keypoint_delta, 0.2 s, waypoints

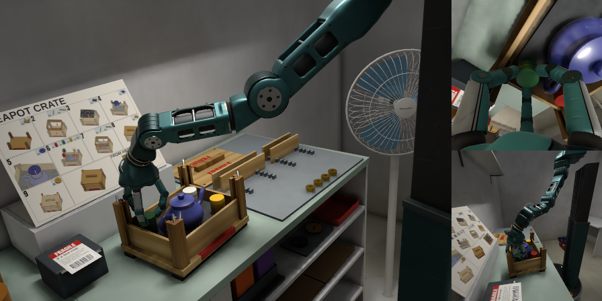R -255 512 894, 0 100 0, 86 0 -51, 32, tips 0 -22 152, 21 12 151, -22 13 152. Base. Camera 619, -4 37 93, 99 11 0

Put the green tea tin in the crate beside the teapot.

R500503502513500490488500505t500527485i466482478m536480474
